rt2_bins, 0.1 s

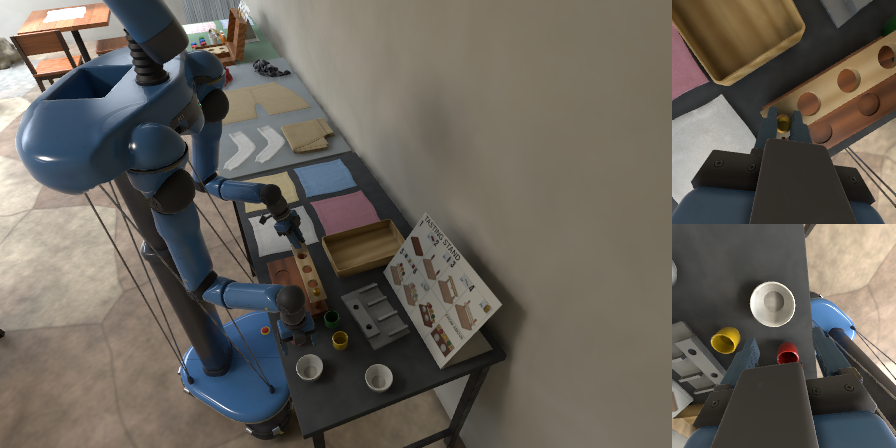R 345 -334 942, 1 0 -100, -95 -31 -1, 77. L 318 92 943, 36 -15 -92, -38 -92 0, 21. Base. Camera 481 -965 2015, -1 73 -68, 100 -1 -3

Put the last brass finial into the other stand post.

0 128 128 128 128 128 128 46 128 128 126 128 128 128 255 128 128 128
